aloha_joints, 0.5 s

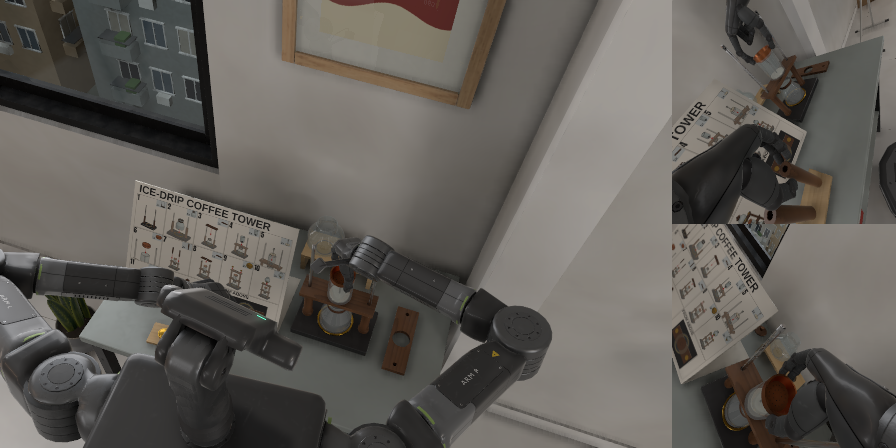R joints 90 42 -98 107 58 -56 51, 504 -112 968, -1 -1 -100, 91 41 -1, 57, tips 15 11 124, 24 82 125, 6 82 125, -10 43 55, -22 42 51. L joints 79 60 -107 127 45 -40 38, 363 148 883, 0 -1 -100, -69 72 -1, 29, tips 15 -26 124, 23 -70 125, 6 -70 125, -10 -41 65, -21 -39 59. Torso joints 338. Base. Camera -253 -151 2037, 64 6 -76, 20 -98 9
[1.379, 1.055, -1.865, 2.214, 0.791, -0.698, 0.667, 0.30, 0.015, -0.026, 0.124, 0.023, -0.070, 0.125, 0.006, -0.070, 0.125, -0.010, -0.041, 0.065, -0.021, -0.039, 0.059, 1.566, 0.739, -1.719, 1.865, 1.017, -0.972, 0.897, 0.59, 0.015, 0.011, 0.124, 0.024, 0.082, 0.125, 0.006, 0.082, 0.125, -0.010, 0.043, 0.055, -0.022, 0.042, 0.051, 0.338, 0.000, 0.000, 0.000]

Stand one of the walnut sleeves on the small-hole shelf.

[1.367, 1.052, -1.864, 2.211, 0.774, -0.694, 0.675, 0.17, 0.015, -0.031, 0.124, 0.024, -0.061, 0.126, 0.006, -0.061, 0.125, -0.010, -0.041, 0.066, -0.021, -0.039, 0.060, 1.651, 0.911, -1.718, 2.091, 1.135, -0.963, 0.699, 0.75, 0.015, 0.003, 0.124, 0.024, 0.090, 0.125, 0.006, 0.090, 0.125, -0.010, 0.041, 0.063, -0.021, 0.039, 0.057, 0.338, 0.000, 0.000, 0.000]
